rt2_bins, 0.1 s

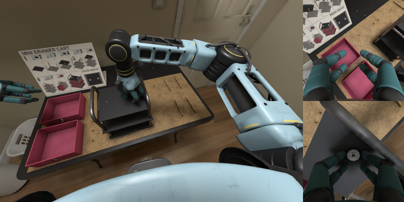R 417 19 229, 0 0 -100, -72 -70 0, 32, tips 18 -24 131, 19 24 131, -19 24 131, -19 -23 131. L 469 409 278, 47 -33 -82, -58 -82 0, 30, tips 19 22 131, 19 -24 131, -19 -23 131, -19 22 131. Base. Camera 124 -12 591, 57 -11 -82, -19 -98 0

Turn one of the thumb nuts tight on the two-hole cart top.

0 128 128 128 128 128 128 181 128 128 128 128 128 128 128 128 128 128 128 128 128 128 128 128 128 128 187 128 128 128 128 128 128 128 128 128 128 128 128 128 128 128
